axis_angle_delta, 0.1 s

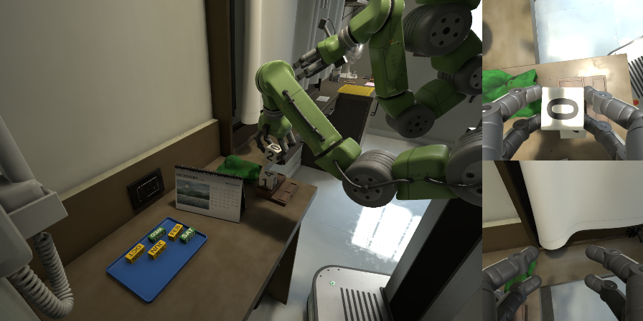R 380 -281 358, 68 -39 -62, -50 -86 0, 50, tips 19 -33 146, 18 33 146, -18 33 146, -18 -33 147. L 441 -114 149, -4 -35 -93, -88 46 -14, 39, tips 18 27 146, 18 -28 146, -18 -27 146, -18 28 146. Camera 413 555 505, 17 -84 -51, -98 -20 0

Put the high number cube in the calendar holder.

right position: 0.0 0.0 0.0; gripper: 5.0; thumb: 0.0 -0.1 0.0; index: 0.0 0.0 0.0; middle: 0.0 0.0 0.0; ring: 0.0 0.0 0.0
left position: -0.5 -0.7 -2.7; rotation: -0.27 0.42 0.87 5.7; gripper: 2.4; thumb: 0.0 -1.0 -0.2; index: 0.0 1.5 -0.4; middle: 0.0 1.4 -0.3; ring: 0.0 -1.4 -0.4
